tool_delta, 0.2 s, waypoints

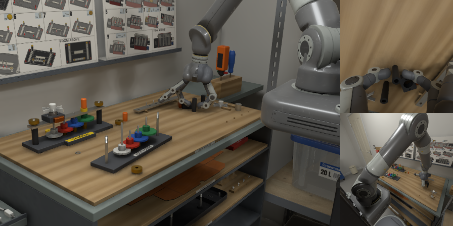R 109 462 1471, -7 100 2, -97 -7 24, 26, tips 0 -26 158, 30 124 157, 0 23 160, -30 121 160. Base. Camera 1375, 1 32 95, 100 -4 0

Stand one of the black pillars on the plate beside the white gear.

R500500500500500499499t500499500i500499501m500500500r500504496 B500500500
